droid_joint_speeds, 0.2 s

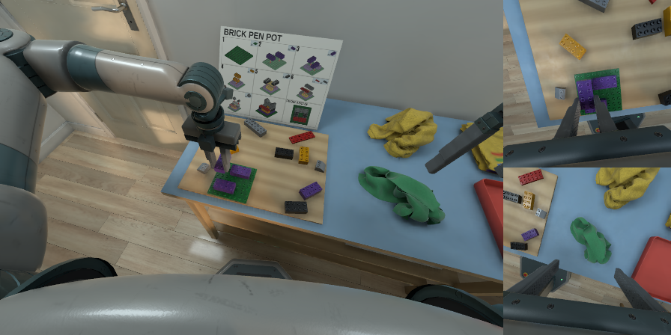R joints 100 83 -75 134 108 -106 54, 369 -420 236, 0 0 -100, 0 -100 0, 128. L joints 91 35 -96 131 87 -85 -96, 441 120 84, 0 0 -100, -20 -98 0, 30. Torso joints 614. Camera 124 3 566, 55 4 -84, 7 -100 0

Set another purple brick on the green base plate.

[0.00, 0.01, 0.00, 0.00, 0.00, 0.00, 0.00, 0.00, -0.11, -0.01, -0.06, -0.01, -0.15, 0.04, 0.01, 0.84, 0.000]
